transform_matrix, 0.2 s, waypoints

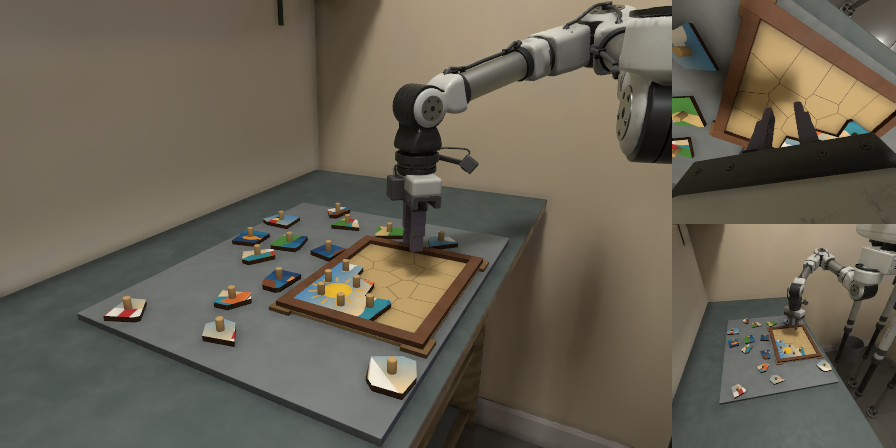R 568 -72 75, 0 1 -100, -65 76 0, 28. Base. Camera 294 650 390, 48 -81 -35, -86 -50 -1
matrix: -0.762 -0.648 0.002 0.568 -0.648 0.762 0.006 -0.072 -0.005 0.003 -1.000 0.075; gripper: 0.028
base: 0.000 0.000 0.000

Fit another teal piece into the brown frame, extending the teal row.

matrix: -0.620 -0.785 0.001 0.565 -0.785 0.620 -0.002 -0.201 0.000 -0.002 -1.000 0.073
base: -0.001 0.000 0.000
